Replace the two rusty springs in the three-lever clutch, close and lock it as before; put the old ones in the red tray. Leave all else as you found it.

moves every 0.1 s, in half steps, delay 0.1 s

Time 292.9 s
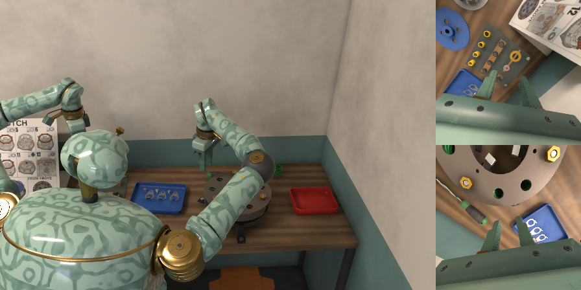C533 R496714539498600500442499418030e529667477 L385700546500600500455500589044e322661512

R605502512497618499500
R587512509500598500500
R563524505500572500500
R535520503499540498500
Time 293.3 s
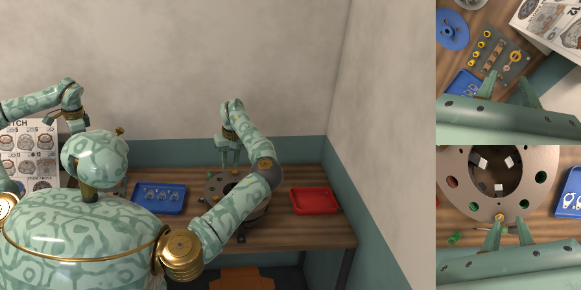C533 R517717542498600500401498487030e536671473 L385700546500600500455500589044e322661512

R511508501499516498500
hold
hold
R499508498500498500500
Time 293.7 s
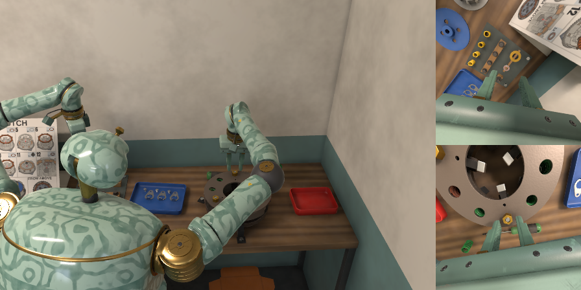C533 R518719542499600499400499494030e536672473 L384700546500600500455500589044e322661512

R501518497
R501524497
R499522498499498498500
R499512498
